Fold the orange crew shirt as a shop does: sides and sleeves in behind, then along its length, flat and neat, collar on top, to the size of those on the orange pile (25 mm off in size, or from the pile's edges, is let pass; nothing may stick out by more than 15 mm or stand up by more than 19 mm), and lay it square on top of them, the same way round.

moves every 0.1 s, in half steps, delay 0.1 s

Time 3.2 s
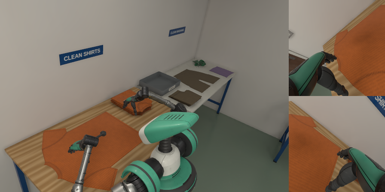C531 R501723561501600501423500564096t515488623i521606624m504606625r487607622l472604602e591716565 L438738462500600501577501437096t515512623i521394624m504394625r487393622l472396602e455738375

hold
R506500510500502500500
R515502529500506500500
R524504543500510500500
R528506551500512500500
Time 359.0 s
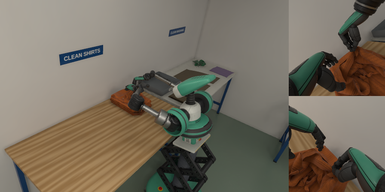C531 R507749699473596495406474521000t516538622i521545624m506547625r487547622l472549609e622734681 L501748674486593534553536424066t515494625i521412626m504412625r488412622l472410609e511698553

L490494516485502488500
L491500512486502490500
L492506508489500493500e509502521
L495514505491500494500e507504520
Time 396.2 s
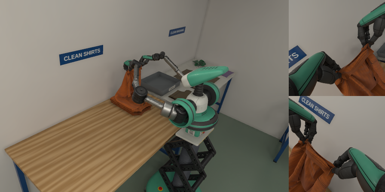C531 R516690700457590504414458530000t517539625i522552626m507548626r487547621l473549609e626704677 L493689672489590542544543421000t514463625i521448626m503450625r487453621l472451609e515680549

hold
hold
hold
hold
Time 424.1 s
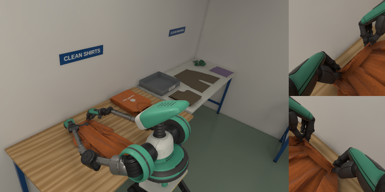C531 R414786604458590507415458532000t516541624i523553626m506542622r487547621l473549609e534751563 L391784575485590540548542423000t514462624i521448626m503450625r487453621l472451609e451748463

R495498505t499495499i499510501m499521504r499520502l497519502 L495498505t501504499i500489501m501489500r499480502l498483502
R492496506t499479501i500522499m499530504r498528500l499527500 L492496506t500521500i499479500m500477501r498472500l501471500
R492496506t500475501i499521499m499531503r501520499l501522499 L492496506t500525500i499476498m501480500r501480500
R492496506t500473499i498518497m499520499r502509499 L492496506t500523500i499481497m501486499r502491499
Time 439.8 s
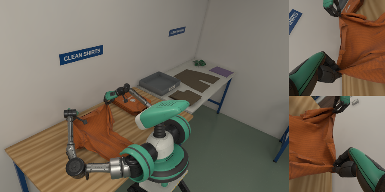C531 R456738600475590536408490463000t515542625i521554626m503548626r488547622l472549610e559740585 L403736535459590517481511402000t514462625i520448626m504450626r488453622l473451610e440729430

R532452502503502503500 L512452478503498505500
R533448500503502505500 L512446476503498505500
R535446501505502505500 L512444476505498503500
R535444501505502505500 L513440474505498505500
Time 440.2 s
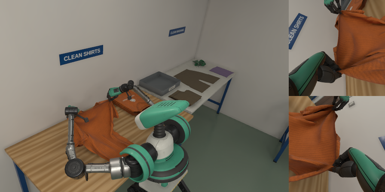C531 R462728600473588539408488464000t515542625i521554626m503546625r488547622l472549610e562738587 L405726531456588519482512402000t514462625i520448626m504450626r488453622l473451610e440726427

R535440499505502505500 L515440475505498505500
R534438494505502505500 L517436473505498505500e501474482
R533434492505502505500 L519434474505498505500
R532430488505502505500m501496498 L521428476505498505500
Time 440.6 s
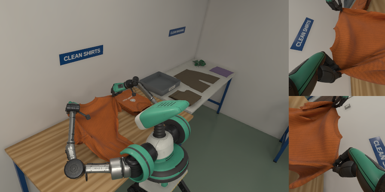C531 R468717601470585542408485464000t515543625i520555626m504543623r488547622l472549610e565734589 L407714526453585522483515403000t514462625i520448626m504450626r488453622l473451610e440722423

R531428485504502507500 L523426477507496506500
R528426480504504507500 L524426477507496506500
R528426480504504507500 L525426475506496508500
R528424478506502508500 L524422477506498508500
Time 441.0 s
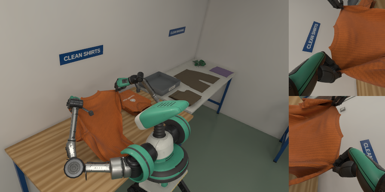C531 R474702598466583545408482466000t515543625i521555626m505543623r488547622l472549610e566729590 L412700521448582524485519403000t514462625i520448626m504450626r488453622l473451610e440717422

R528426480506502508500 L524422477506498508500
R528424478506504508500 L526424478507496506500
R526424480506504508500 L524424477509496506500
R526426478506504510500 L524424477509496506500e505464503
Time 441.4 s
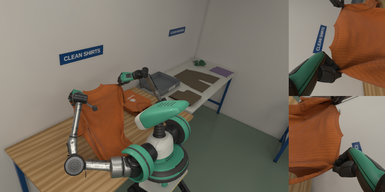C531 R479687594463579549408478467000t515543625i521555626m505543623r488547622l472549610e564721590 L416684517444578527486522404000t514462625i520448626m504450626r488453622l473451610e440712423

R526428480506502510500 L522426479506498508500
R526428480506502508500 L524428479506498508500
R525434482504504507500 L522434479507496506500
R521434483504504507500 L521434483507496506500
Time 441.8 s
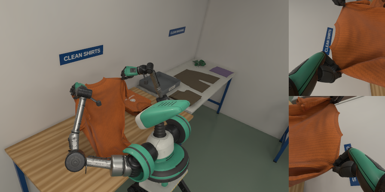C531 R485672590459574553409473468000t515543625i521555626m505543623r488547622l472549610e564713589 L421669512440574529486527405000t514462625i520448626m504450626r488453622l473451610e441705424

R521436485504504507500 L519438482507496506500
R521438483506502508500 L519440482507496506500
R521442483506502508500 L519444482507496506500
R521446485504502507500 L517446484507498506500
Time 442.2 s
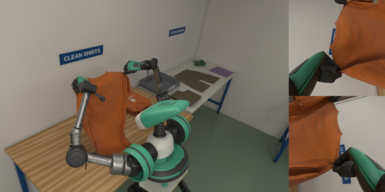C531 R488659587457570557410470469000t515543625i521555626m505543623r488547622l472549610e562705588 L425657509436570531488531406000t514462625i520448626m504450626r488453622l473451610e443699426

R518450486502502507500 L516450486507498506500
R516452488505504505500 L516452488505498505500
R516454488505504505500 L513454489505498505500e512470501
R516456488505502505500 L513456489505498505500e512472501
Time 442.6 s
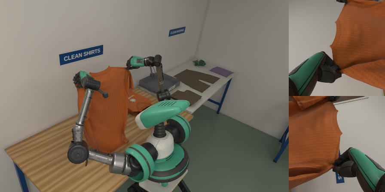C531 R492649584455567559411466470000t515543625i521555626m505543623r488547622l472549610e561698586 L428646506433567533488534407000t514462625i520448626m504450626r488453622l473451610e444694428

R513460489503502505500 L512460487505496505500
R513458489503502505500 L513460489505498505500
R513464491503502505500 L511464488505498503500
R510476494 L508476492
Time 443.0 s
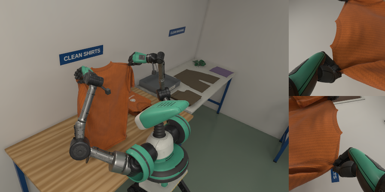C531 R494640582453564561412464470000t515543625i521555627m505543623r488547622l472549610e561692583 L431638504430563534488536408000t514462625i520448626m504450626r488453622l473451610e446689429

hold
hold
hold
hold
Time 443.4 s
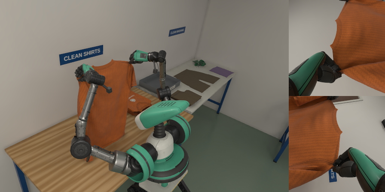C531 R496637581453563562412463470000t515543625i521555627m505543623r488547622l472549610e561691582 L432635503430562535488538408000t514462625i520448626m504450626r488453622l473451610e447687429

hold
hold
B497500500
B489500500
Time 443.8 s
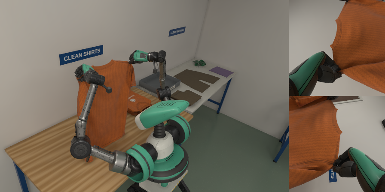C531 R496637581453562562412463470000t515543625i521555627m505543623r488547622l472549610e561691583 L432635503430562535488538408000t514462625i520448626m504450626r488453622l473451610e447687429

B479500500
B468500501
R513492489501500502500 B458500501
B449500501
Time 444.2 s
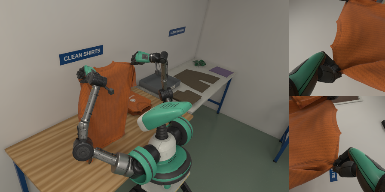C531 R500637577453563562412463470000t515543625i521555627m505543623r488547622l472549610e566691578 L436636499430563534488537408000t514462625i520448626m504450626r488453622l473451610e453687424

B443500501
R502500499 B437500501
B432500501
B428500502
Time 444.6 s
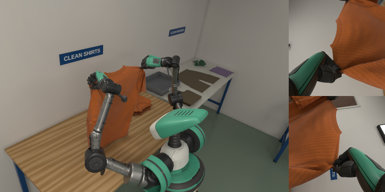C531 R518637562452562562412463470000t515543625i521555627m505543623r488547622l472549610e583691564 L454635484430562534488538408000t514462625i520448626m504450626r488453622l473451610e470687410

B426500502
B426500501
B428500501
B431500501
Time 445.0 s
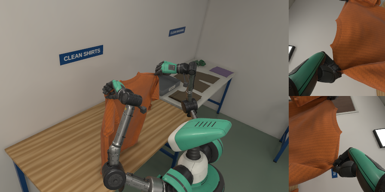C531 R541637543452562562412463469000t515543625i521555627m505543623r488547622l472549610e606691545 L477635464429562534489538408000t514462625i520448626m504450626r488453622l473451610e493687391

B436500501
B443500501
B451500502
B459500501
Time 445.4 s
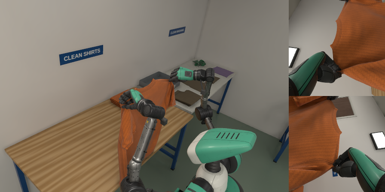C531 R561637526452562562413462469000t515543625i521555627m505543623r488547622l472549610e625691528 L498635447429562534489538408000t514462625i520448626m504450626r488453622l473451610e513687374

B468500501
B479500500
B490500500
hold
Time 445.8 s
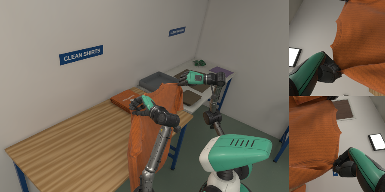C531 R571637517451562562413462469000t515543625i521555627m505543623r488547622l472549610e636691520 L509635438429562534489538408000t514462625i520448626m504450626r488453622l473451610e524687365

hold
hold
hold
hold
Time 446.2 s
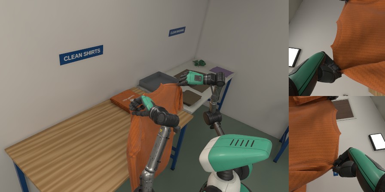C531 R570637518452562561413463469000t515543625i521555627m505543623r488547622l472549610e636691519 L508636439429562533489537408000t514462625i520448626m504450626r488453622l473451610e524687364

hold
hold
L498500501
hold
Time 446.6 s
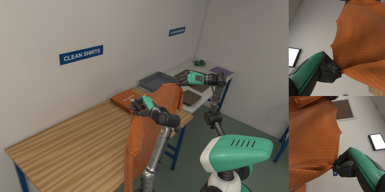C531 R571637517452562562413463469000t515543625i521555627m505543623r488547622l472549610e636691519 L508635438429562534489538408000t514462625i520448626m504450626r488453622l473451610e524687364

hold
hold
hold
L500500500
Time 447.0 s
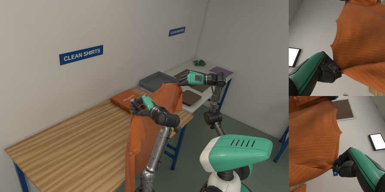C531 R571637517452562562413463469000t515543625i521555627m505543623r488547622l472549610e636691519 L508635438429562534489538408000t514462625i520448626m504450626r488453622l473451610e524687364

R500506500 L500508500
R500520500499500498500 L500522500497500497500
R501534502497498495500 L499534502495502497500
R501540504498498493500 L499540504495502497500
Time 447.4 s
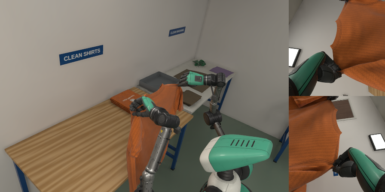C531 R571639517452563561412463469000t515543625i521555627m505543623r488547622l472549610e636692520 L508637438430563533489537408000t514462625i520448626m504450626r488453622l473451610e524688364

R498542506498498493500 L499542504495502497500
R499544504497498495500 L497544503495502495500
R499546504495498495500 L497546505495502495500
R498548506496498493500 L497548505495502495500
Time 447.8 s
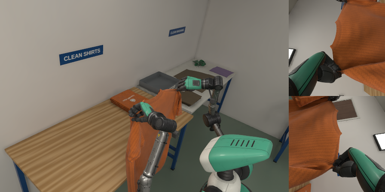C531 R571648518453566560411466468000t515543625i521555627m505543623r488547622l472549610e637698523 L508646439432566532489534407000t514462625i520448626m504450626r488453622l473451610e522693362

R497552505496498493500 L497552505493502496500
R496556507496498493500 L494556507493502494500
R496558509496498493500 L494560509493504494500
R494560509496498491500 L494562509493504494500
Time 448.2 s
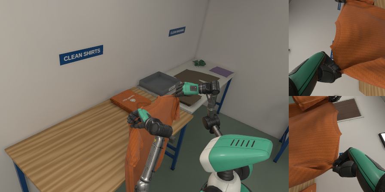C531 R570658519456569557410469468000t515543625i521555627m505543623r488547622l472549610e639705525 L507657441434569530489531405000t514462625i520448626m504450626r488453622l473451610e520699359

R494564509496498491500 L492564508493502494500
R492568508496498491500 L492568508493502494500e498532475
R491570510496500493500 L489572510493502494500e501528473
R489572512494500492500 L487574511491502494500
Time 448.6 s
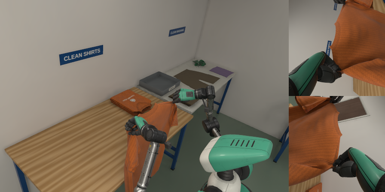C531 R569672521459573555409474467000t515543625i521555627m505543623r488547622l472549610e642714527 L505670442438573529488527404000t514462625i520448626m504450626r488453622l473451610e519706355

R486574513494498492500 L486574513491504494500
R486576515494498490500 L484576514494504492500
R483576516496498493500 L481578516494502492500
R481576518496498493500 L479578517493502494500
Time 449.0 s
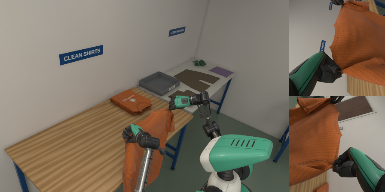C531 R566687523463577551408477467000t515543625i521555627m505543623r488547622l472549610e645724528 L503685445442577526487523403000t514462625i520448626m504450626r488453622l473451610e520713351

R478576519496498493500 L479576517493502494500
R478576521496498493500 L477574519493502494500
R477574523496498493500 L476572521493502494500
R476570523496498493500 L474572520495502495500
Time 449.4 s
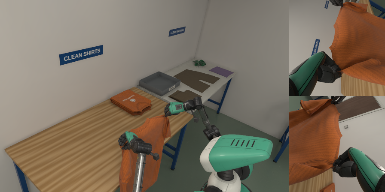C531 R562703526466581548408481467000t515543625i521555627m505543623r488547622l472549610e649732528 L498701449446581523486519403000t514462625i520448626m504450627r488453622l473451610e520719349

R474568522496498493500 L474568520495502495500
R474566520495500495500 L475566518495502495500
R476562521497500495500 L476562521495502497500e499514502
R476558521497498495500 L476558521497502497500
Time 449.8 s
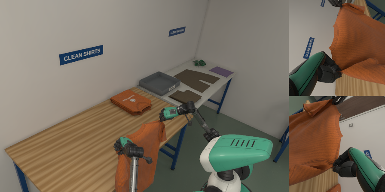C531 R557718531470584545407485466000t515543625i521555627m505543623r488547622l472549610e651739527 L493716453450584521485515402000t514462625i520448626m504450627r488453622l473451610e520724349

R476554521497498495500 L477554519497500497500
R478552521 L477552519497500497500
R478548519499500498500 L477548519497502497500
R480544520497500497500 L479544517497502497500
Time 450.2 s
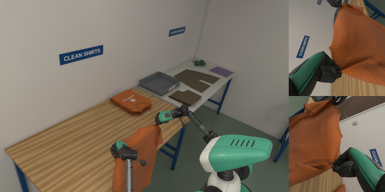C531 R552729535472586543407487465000t515543625i521555627m505543623r488547622l472549610e651743525 L488728457452586519485513402000t514462625i520448626m504450627r488453622l473451610e519727351

R481540518497500497500 L479542515
R481540518499498498500 L479540515499500498500
R479540515499498498500 L480538513499500498500
R481536516499500498500 L482536514499500498500
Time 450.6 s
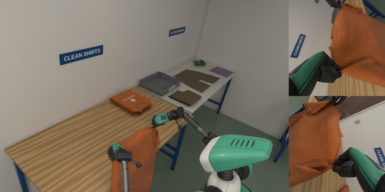C531 R548738538474587542407489465000t515543625i521555627m505543623r488547622l472549610e650746524 L484737461454587518484511402000t514462625i520448626m504450627r488453622l473451610e519730353

R486528513 L484530512
R492514506 L492514506498500499500
R498504501
hold
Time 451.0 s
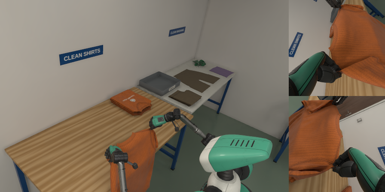C531 R545744541475588541407489465000t515543625i521555627m505543623r488547622l472549610e648748523 L481743463455588517484511402000t514462625i520448626m504450627r488453622l473451610e519732356

hold
L500500500
hold
hold
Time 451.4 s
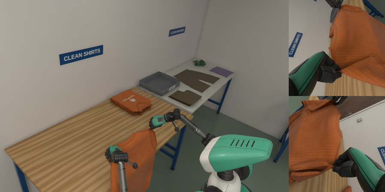C531 R545744541475588541407489465000t515543625i521555627m505543623r488547622l472549610e648748523 L481742463455588516484510402000t514462625i520448626m504450627r488453622l473451610e519731356

hold
B503500500
B506500500
B510500500
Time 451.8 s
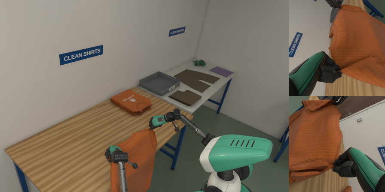C531 R545744541475588541407489465000t515543625i521555627m505543623r488547622l472549610e648748523 L481742463455588517484510402000t514462625i520448626m504450627r488453622l473451610e519732356

B513500500
B517500500
B520500500
B523500499
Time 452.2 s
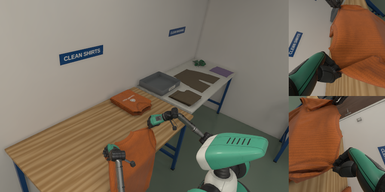C531 R541744544475588541407489465000t515543625i521555627m505543623r488547622l472549610e644748527 L477743466455588517484510402000t514462625i520448626m504450627r488453622l473451610e515732359

B526500499
B529500500
B532500500
B534500500
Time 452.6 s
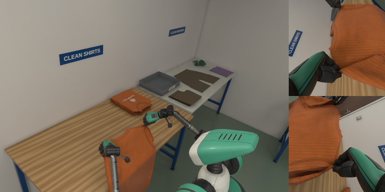C531 R533744551475588541407489465000t515543625i521555627m505543623r488547622l472549610e636748533 L469742473455588517484510402000t514462625i520448626m504450627r488453622l473451610e507732366

B536500499
B537500500
B539500499
B540500500
